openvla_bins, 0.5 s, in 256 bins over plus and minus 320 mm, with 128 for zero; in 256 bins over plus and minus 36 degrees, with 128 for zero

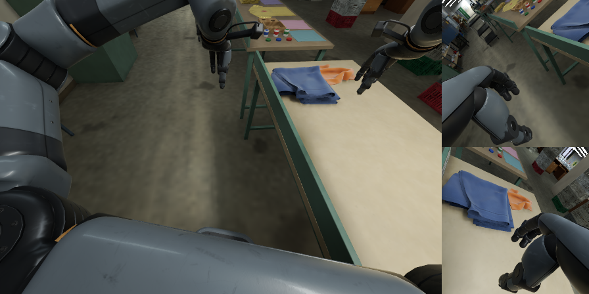R 445 -202 463, 0 58 81, 50 -71 50, 60, tips 17 8 123, 27 85 125, 6 85 124, -16 85 121. L 5 -229 477, 0 57 82, -4 82 -57, 60, tips 17 -8 124, 27 -85 124, 6 -85 125, -16 -85 121. Base. Head 10 55. Camera 1305, 0 -57 -82

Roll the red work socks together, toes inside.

128 128 128 128 128 128 160 128 128 128 128 128 128 128 128 128 128 128 128 128 128 128 128 128 128 160 128 128 128 128 128 128 128 128 128 128 128 128 69 127 134 128 128
